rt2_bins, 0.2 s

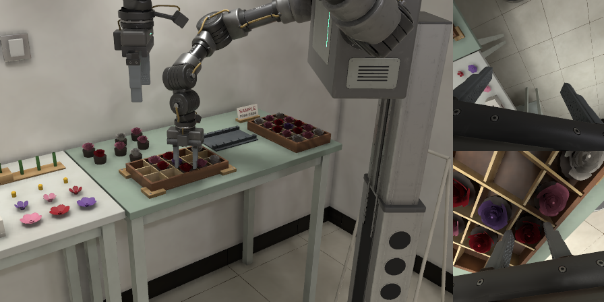R 503 -177 52, 0 5 -100, -99 17 0, 48. L 555 304 453, 0 0 -100, 0 100 0, 110. Base. Camera 400 1273 738, -2 -91 -40, -100 2 1

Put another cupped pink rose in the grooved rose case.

0 128 128 146 128 128 128 143 128 128 128 128 128 128 0 128 128 128
